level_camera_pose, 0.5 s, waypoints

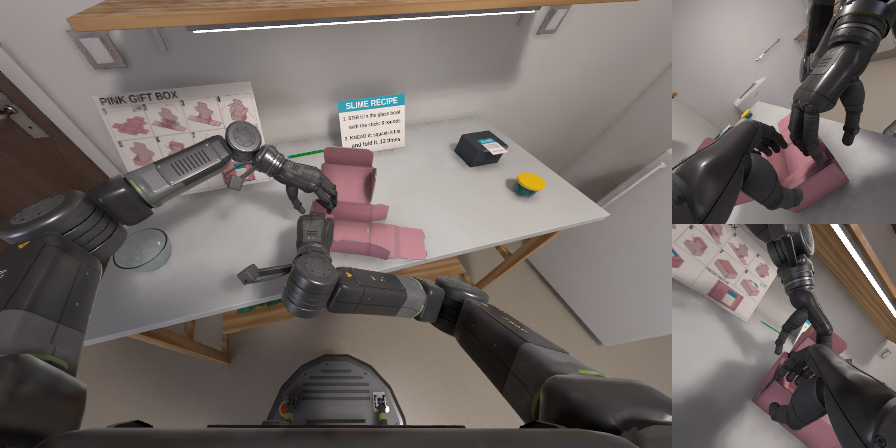R -62 454 309, -3 91 42, -3 -42 91, 40, tips 15 19 124, 21 74 126, 4 75 126, -13 75 122, -27 77 110. L -51 429 384, 26 96 -5, -95 27 18, 61, tips 15 -7 125, 21 -83 125, 4 -84 125, -12 -85 122, -28 -86 109. Base. Head 0 48. Camera 1332, 0 79 62, 100 0 0
R485614327497591542497458591040t500500500i500500500m500500500r500500500l500500500 L487607346526596495405527518061t500500500i500500500m500500500r500500500l500500500 B500500500 E500500

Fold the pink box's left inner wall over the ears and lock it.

R484616327498592540496460592039i500496499m500499500 L487609346526596495405527518051t500496500i500502500m500502500r500503500l500501500 E501501
